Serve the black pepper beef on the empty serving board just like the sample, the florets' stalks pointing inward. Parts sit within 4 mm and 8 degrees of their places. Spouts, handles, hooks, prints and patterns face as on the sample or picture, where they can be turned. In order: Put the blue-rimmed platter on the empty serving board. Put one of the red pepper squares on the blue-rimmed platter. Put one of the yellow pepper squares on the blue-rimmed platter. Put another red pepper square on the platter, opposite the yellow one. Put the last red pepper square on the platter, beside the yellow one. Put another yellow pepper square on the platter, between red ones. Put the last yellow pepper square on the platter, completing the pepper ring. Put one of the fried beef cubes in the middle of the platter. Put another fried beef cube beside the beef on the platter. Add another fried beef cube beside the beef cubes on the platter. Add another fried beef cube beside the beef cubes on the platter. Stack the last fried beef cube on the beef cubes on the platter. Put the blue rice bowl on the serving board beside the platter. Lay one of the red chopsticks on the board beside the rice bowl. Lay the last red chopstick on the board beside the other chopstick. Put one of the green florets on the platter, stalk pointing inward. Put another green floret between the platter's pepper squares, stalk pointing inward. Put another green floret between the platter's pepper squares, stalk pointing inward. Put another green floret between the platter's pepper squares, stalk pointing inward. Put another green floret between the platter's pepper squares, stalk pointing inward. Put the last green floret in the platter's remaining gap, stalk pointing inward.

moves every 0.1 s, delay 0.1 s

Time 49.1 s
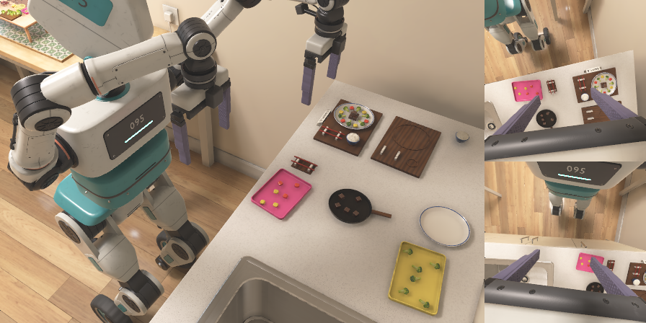C547 R479682434500600500559500581128e410631409 L552692496500600500559500581128e503646549

hold
B500500499
B500500495
B500500489
B500500483
B500500478
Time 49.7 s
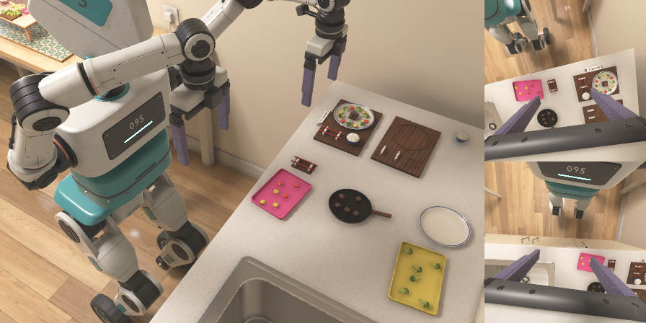C547 R478682432500600500561500579128e407631409 L552692492500600500561500579128e505646546

L500500499 B500500473
B500500467
B500500462
R499500499 B500500458
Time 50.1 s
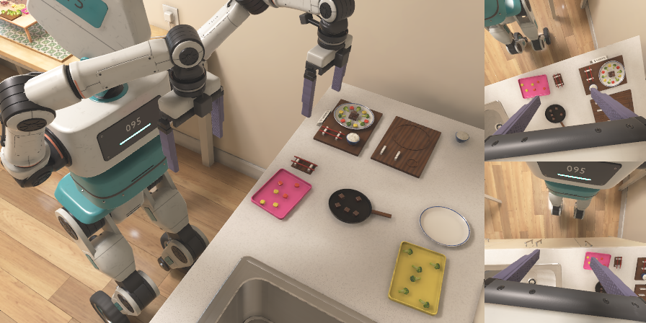C547 R472682426500600500568500573128e399631409 L552692479500600500568500574128e510646535

B500500454
B500500449
L500500499 B500500444
B500500440
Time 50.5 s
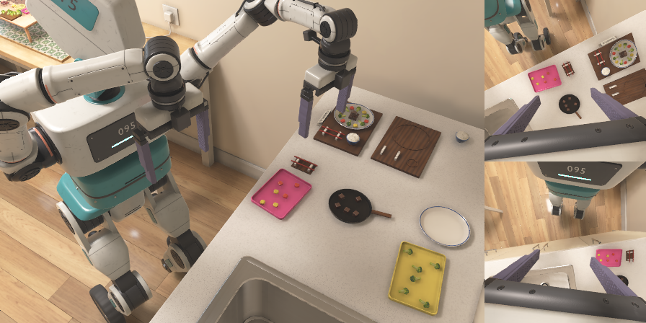C547 R462682416500600500578500562128e387631410 L549692456500600500578500563128e517646518

B500500437
B500500433
B500500430
B500500427
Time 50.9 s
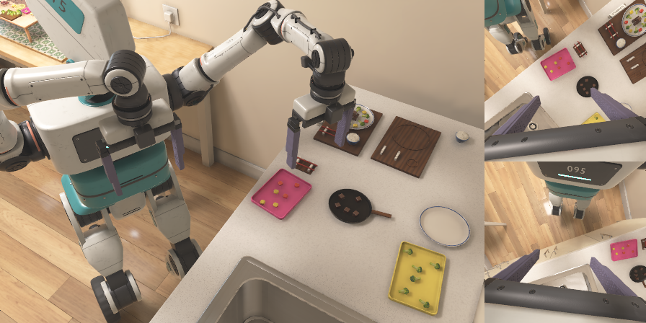C547 R446682406500600500589500545128e371631415 L539692428500600500589500546128e520646494

B500500425
B500500422
B500500420
B500500419
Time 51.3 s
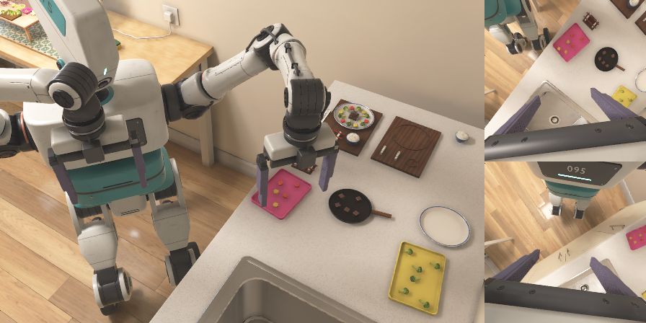C547 R426682398500600500597500523128e355631425 L521692397500600500597500524128e518646466

L499500500 B500500418
B500500417
R499500500 B500500416
B500500416
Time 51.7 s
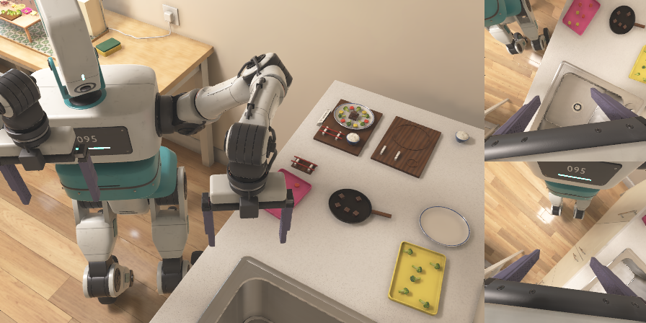C547 R402682395500600500600500498128e340631439 L494692370500600500600500498128e508646437

B500500416
B500500417
B500500417
B500500419
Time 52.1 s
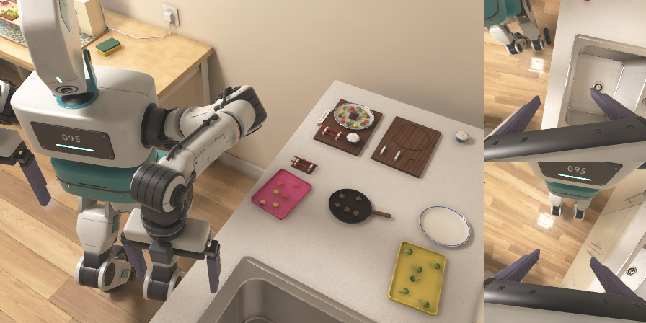C547 R378682398500600500596500472128e329631457 L461692351500600500596500472128e492646411

B500500421
B500500422
B500500424
B500500427
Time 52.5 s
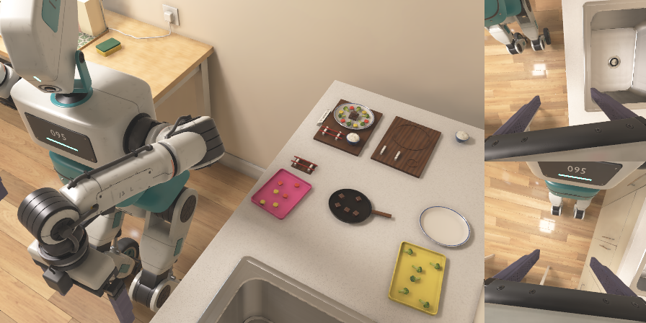C547 R357682407500600500586500449128e324631476 L425692341500600500586500450128e471646392

B500500431
B500500434
B500500437
B500500440
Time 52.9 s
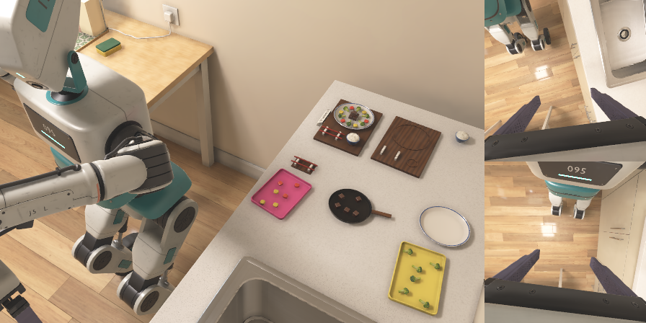C547 R340682419500600500574500432128e323631492 L394692339500600500574500433128e449646380

B500500445
R501500499 B500500449
L501500499 B500500453
B500500458
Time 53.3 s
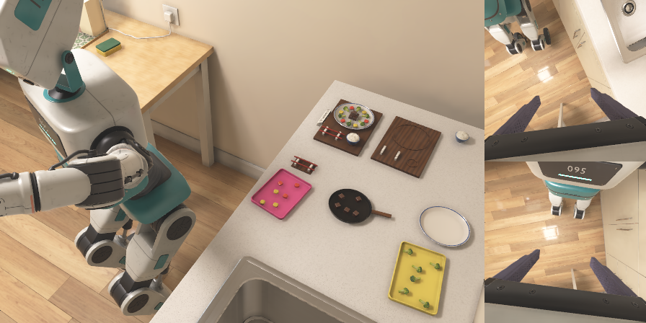C547 R330682430500600500561500421128e325631505 L369692343500600500561500421128e431646374

B500500463
B500500468
L501500500 B500500473
B500500479
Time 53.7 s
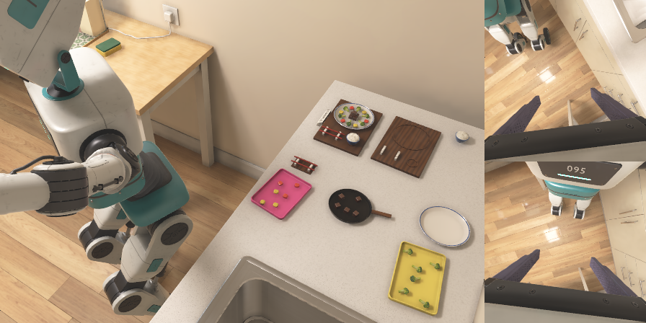C547 R324682438500600500552500415128e327631513 L353692348500600500552500415128e420646372

B500500484
L501500499 B500500489
B500500495
B498500500
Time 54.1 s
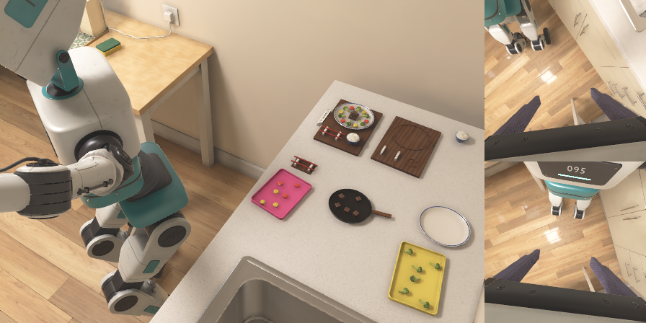C547 R322682442500600500548500412128e328631515 L347692350500600500549500413128e416646371

B492500505
B485500510
R502499500 B477500515
L501499501 B469499520
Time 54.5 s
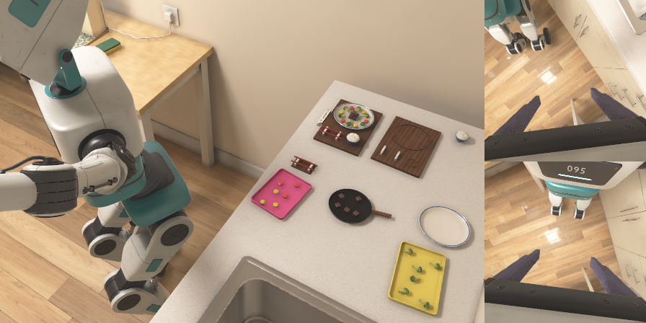C547 R327682442500600500550500413128e333631516 L354692351500600500550500414128e425646375

B462499525
L502499501 B456499529
B451499532
R501500500 B446498536
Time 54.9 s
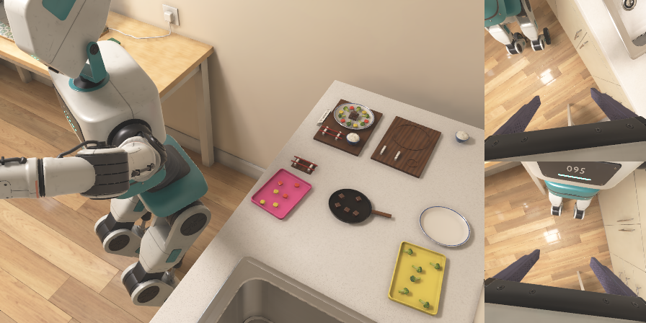C547 R346682445500600500557500418128e347631519 L381692356500600500557500418128e451646387

B441498539
B437497541
B435497543
B433497545
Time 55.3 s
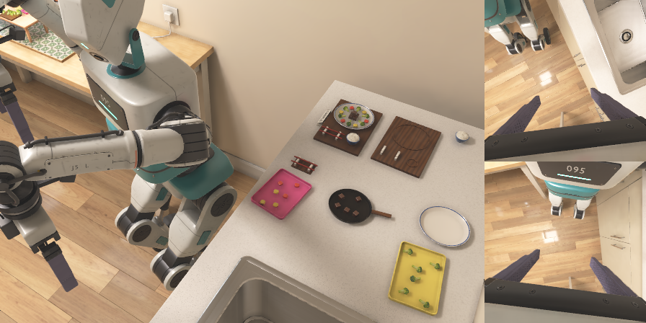C547 R374682453500600500567500425128e367631527 L420692369500600500567500426128e487646409

R500500500 B431497546
B430497546
B430497546
B432497545
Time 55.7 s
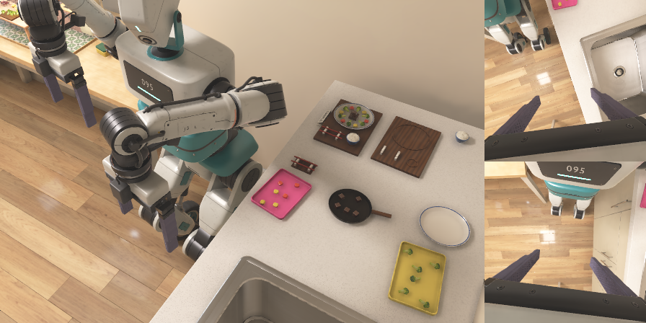C547 R406682466500600500577500436128e388631538 L463692390500600500577500436128e523646438

B434497544
B437498542
B440498540
B445498537
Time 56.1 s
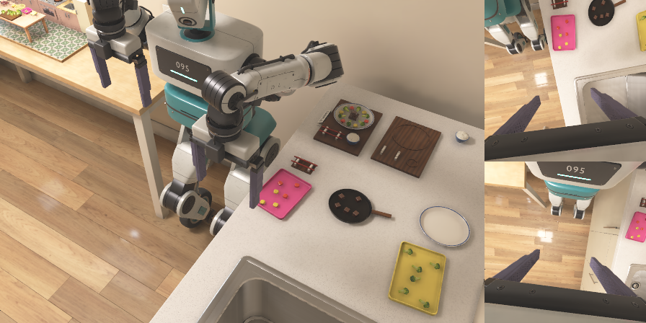C547 R433682483500600500584500446128e405631551 L500692414500600500585500447128e553646470

B450498533
B456499529
B462499525
B468499521
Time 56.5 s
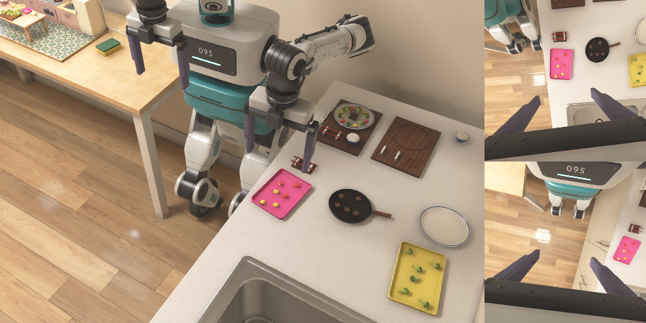C547 R452682497500600500589500455128e416631562 L525692436500600500590500455128e571646495

B475500517
R498500500 L498500499 B483500512
B490500506
hold
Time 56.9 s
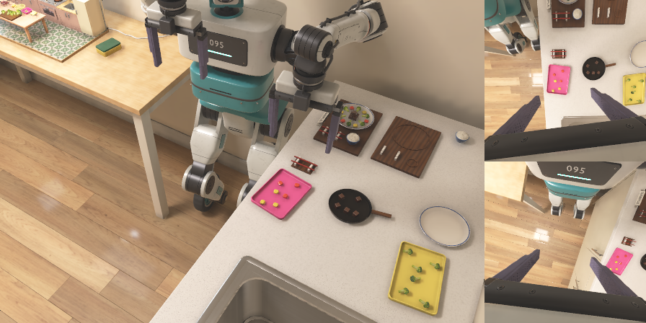C547 R460681505500600500591500459128e420631567 L536692446500600500591500460128e577646505

hold
hold
hold
hold
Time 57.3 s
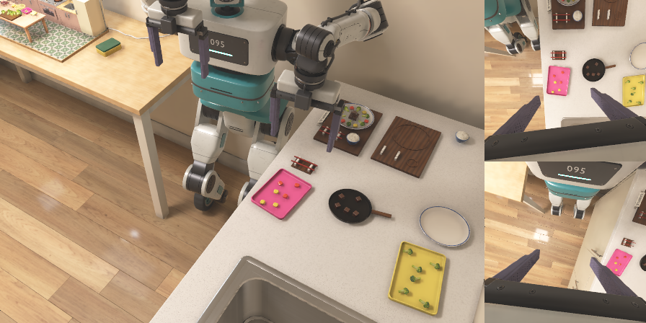C547 R459682504500600500591500459128e420631567 L535692446500600500591500460128e577646505

hold
hold
L501500500
L509499497499496500500
L526497493498489500500
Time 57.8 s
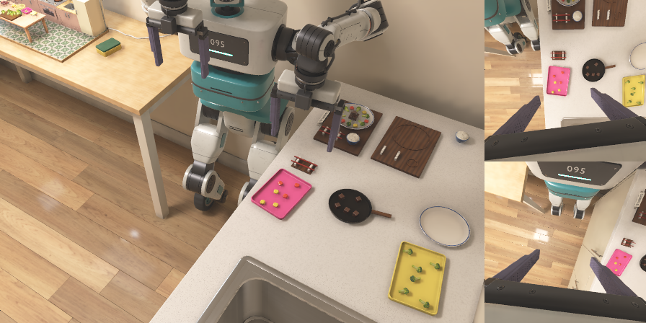C547 R459682505500600500591500459128e420631567 L537692446500600499592500462128e578646506

L547496489496481500500
L566498488495473500500e526505516
L581502490496467501500e531508520
L591508496496463501500e534513520
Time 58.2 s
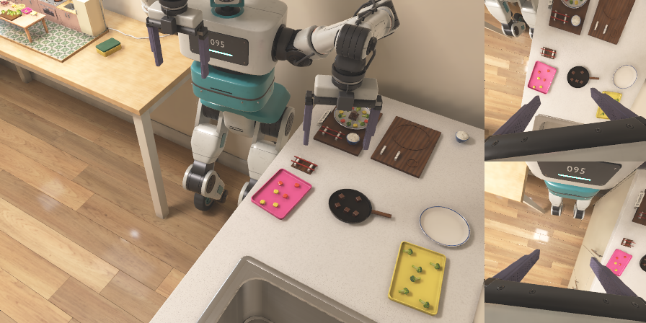C547 R459682505500600500591500459128e420631567 L564691441500600493600500500128e589649512

L595517503498461501500e535519521
L593526510500462502500e534524519
L584534515502464502500e530526517
L571540518504468501500e525527513
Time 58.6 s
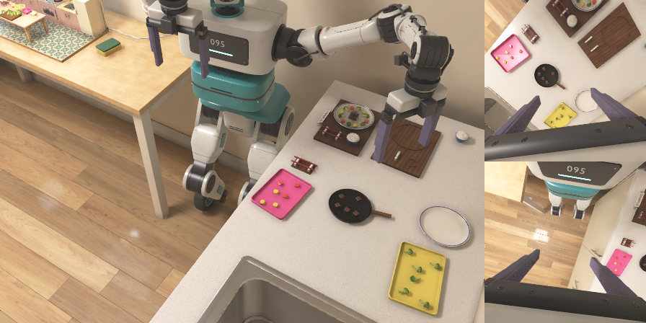C547 R460682505500600500591500459128e420631567 L604702444500600493584504555128e604659520

L556540518504473501500e520525510
L540535516504479500500
L527526512504485500500
L514515507503492500500
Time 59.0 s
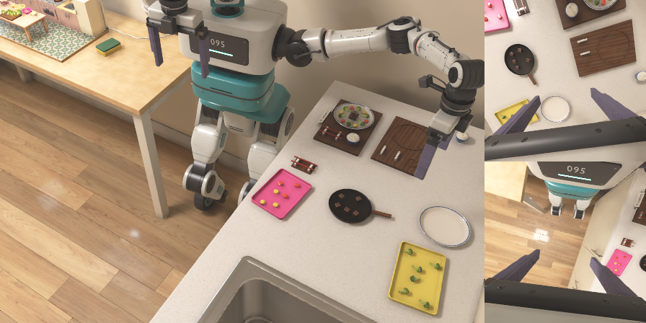C547 R460682505500600500591500459128e420631567 L623717451499600499561501579128e611669523

L505506503501497499500
hold
hold
hold
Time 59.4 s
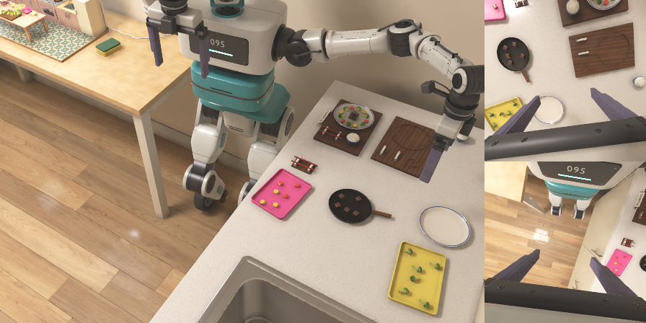C547 R460682505500600500591500459128e420631567 L625719451500600500559500581128e612670523

hold
hold
L499503496500499500500
L498507490499497499500
L496512482498494497500
